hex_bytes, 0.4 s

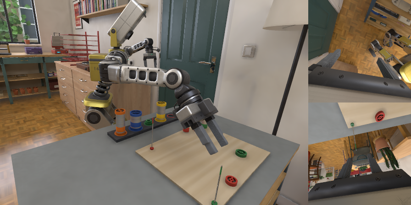R 172 243 388, 49 70 -52, 73 0 69, 46. L -20 200 1507, 13 98 -12, -65 0 -76, 110. Base. Camera 427, 1 32 95, 100 -4 0

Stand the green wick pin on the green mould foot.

7FB78291F8557A6870953800800800800800800000800800800
